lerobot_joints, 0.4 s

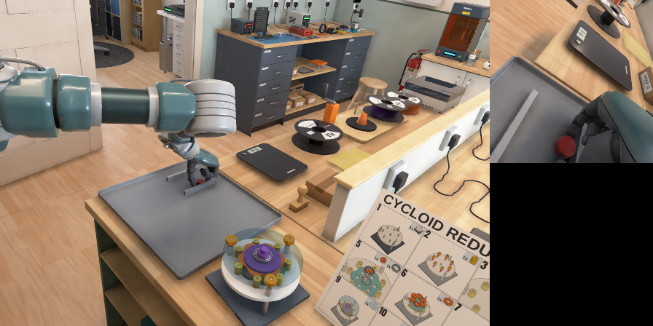R joints 88 28 -124 96 -142 55 -77, 581 -61 19, 0 0 -100, 100 -8 0, 21, tips 15 21 124, 15 72 126, 6 43 74, -10 40 66, -21 39 59. Torso joints 771. Base. Camera -46 -775 659, 65 56 -51, 70 -70 12
{"j1.pos": 87.5, "j2.pos": 27.6, "j3.pos": -123.6, "j4.pos": 96.0, "j5.pos": -142.3, "j6.pos": 55.4, "j7.pos": -77.4, "grip.pos": 22, "thumb_x.pos": 14.9, "thumb_y.pos": 21.4, "thumb_z.pos": 124.2, "index_x.pos": 15.4, "index_y.pos": 71.7, "index_z.pos": 125.6, "middle_x.pos": 6.3, "middle_y.pos": 43.4, "middle_z.pos": 74.3, "ring_x.pos": -9.8, "ring_y.pos": 40.0, "ring_z.pos": 66.2, "little_x.pos": -21.0, "little_y.pos": 39.4, "little_z.pos": 59.4, "t1.pos": 771.4, "forward.pos": 0.0, "left.pos": 0.0, "turn_left.pos": 0.0}

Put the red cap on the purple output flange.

{"j1.pos": 87.5, "j2.pos": 27.6, "j3.pos": -123.6, "j4.pos": 95.9, "j5.pos": -142.3, "j6.pos": 55.3, "j7.pos": -77.4, "grip.pos": 11, "thumb_x.pos": 15.0, "thumb_y.pos": 28.9, "thumb_z.pos": 124.2, "index_x.pos": 15.4, "index_y.pos": 62.5, "index_z.pos": 125.7, "middle_x.pos": 6.0, "middle_y.pos": 43.4, "middle_z.pos": 74.9, "ring_x.pos": -9.9, "ring_y.pos": 40.3, "ring_z.pos": 66.7, "little_x.pos": -20.7, "little_y.pos": 39.4, "little_z.pos": 59.5, "t1.pos": 771.4, "forward.pos": 0.0, "left.pos": -0.1, "turn_left.pos": 0.0}
